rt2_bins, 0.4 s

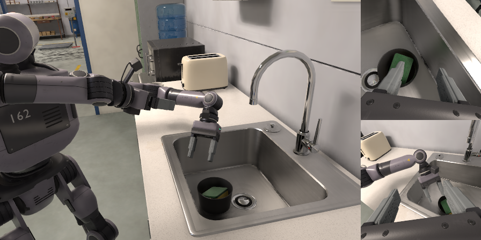R 513 188 1144, 15 90 -41, 98 -18 -1, 86. L 580 306 909, 10 -64 -76, -99 -13 -2, 65. Camera 1002 -413 1426, -52 75 -41, 83 55 -5

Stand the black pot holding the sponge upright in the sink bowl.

0 128 128 128 128 128 128 23 126 153 179 128 128 127 1
